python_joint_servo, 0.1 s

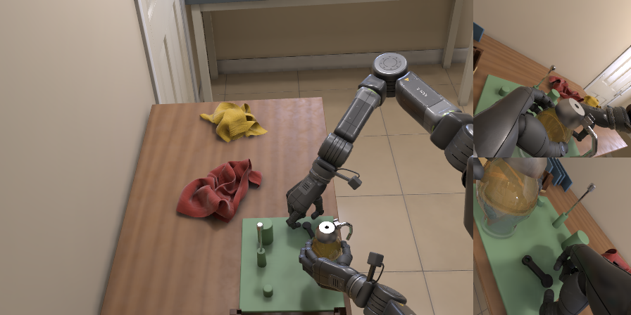R joints 124 77 -124 126 68 -47 35, 447 -282 19, 0 0 -100, 93 37 0, 22, tips 16 21 106, 17 72 107, 6 44 75, -10 40 66, -21 39 60. L joints 111 24 -125 117 -37 -30 -145, 437 -126 106, -21 -95 -25, -98 21 1, 65, tips 16 -8 125, 21 -85 125, 4 -92 126, -12 -88 122, -27 -84 109. Torso joints 192. Camera 711 711 1164, -7 -75 -66, -98 16 -8
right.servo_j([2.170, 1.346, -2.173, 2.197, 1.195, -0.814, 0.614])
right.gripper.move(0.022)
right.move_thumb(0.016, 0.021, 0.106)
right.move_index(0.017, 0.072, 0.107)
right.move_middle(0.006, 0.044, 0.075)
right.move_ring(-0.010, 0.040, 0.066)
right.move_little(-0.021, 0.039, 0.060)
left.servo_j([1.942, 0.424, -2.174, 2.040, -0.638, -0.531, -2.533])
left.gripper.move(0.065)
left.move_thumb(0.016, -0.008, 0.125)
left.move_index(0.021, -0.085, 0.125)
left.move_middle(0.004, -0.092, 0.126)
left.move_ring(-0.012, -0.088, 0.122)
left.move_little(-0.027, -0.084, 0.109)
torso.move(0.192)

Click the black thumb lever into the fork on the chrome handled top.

right.servo_j([2.158, 1.340, -2.175, 2.195, 1.179, -0.805, 0.626])
right.gripper.move(0.021)
left.servo_j([1.941, 0.424, -2.173, 2.039, -0.638, -0.531, -2.532])
left.gripper.move(0.050)
left.move_thumb(0.017, -0.043, 0.118)
left.move_index(0.020, -0.064, 0.123)
left.move_middle(0.005, -0.081, 0.125)
left.move_ring(-0.012, -0.083, 0.122)
